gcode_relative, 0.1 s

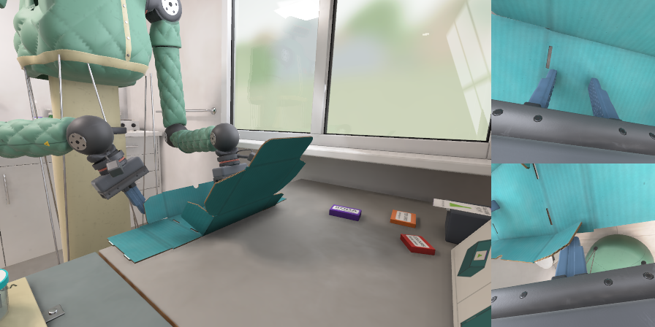R 493 -82 785, 18 44 -88, 0 -89 -45, 0. L 590 160 757, 26 0 -97, -1 -100 0, 49. Base. Camera 1058 -353 1004, -64 75 -17, 76 65 2

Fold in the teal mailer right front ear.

T1 G91 G1 X10.2 Y7.3 Z4.1 A-0.8 B0.9 C0.4 S0.0
T2 G91 G1 X0.0 Y0.0 Z0.0 A0.0 B0.0 C0.0 S49.0
